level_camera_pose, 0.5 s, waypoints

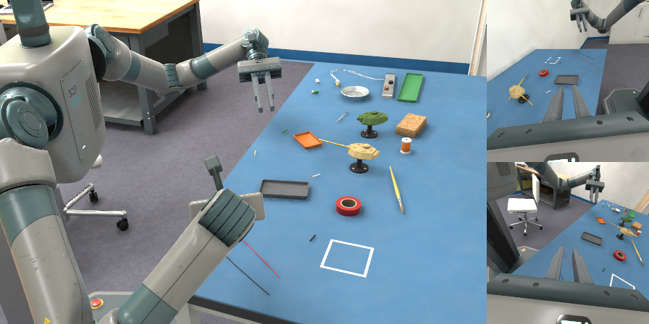R -66 613 859, -6 51 86, 99 -4 10, 22. L 32 631 1358, 9 46 -88, -100 4 -8, 22. Base. Camera 787, -3 51 86, 100 5 0
R483653465494551586599496510022 L508658590509546412400504492022 B500500500

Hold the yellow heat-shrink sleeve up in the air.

R492670486452545576584500553022 L497676596495546412400500506022
